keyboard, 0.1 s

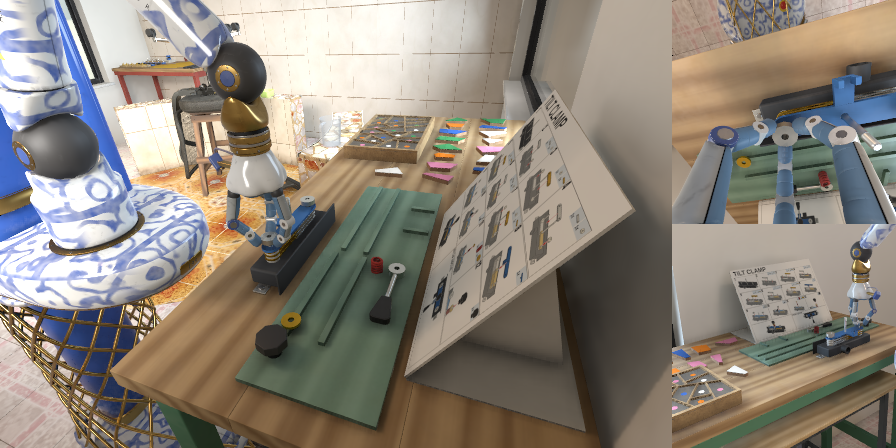R -133 315 491, 0 100 -1, 90 0 43, 23, tips 0 -18 146, 17 9 146, -17 12 147. Base. Camera 1246, -3 52 85, 100 6 0

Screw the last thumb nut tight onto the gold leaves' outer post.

> e12 x15 index -1 0 0
